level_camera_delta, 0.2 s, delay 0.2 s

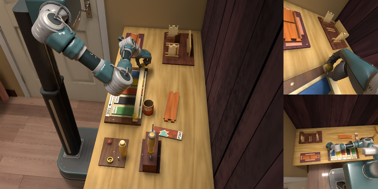R 7 1034 1188, 0 100 1, 82 -1 57, 22, tips 15 28 125, 24 65 126, 7 66 126, -10 40 66, -21 39 59. Base. Camera 1094, 0 74 68, 100 0 0

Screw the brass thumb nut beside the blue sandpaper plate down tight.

R500500500500500500482t503531487i497486493m499485491r500500495l501500497
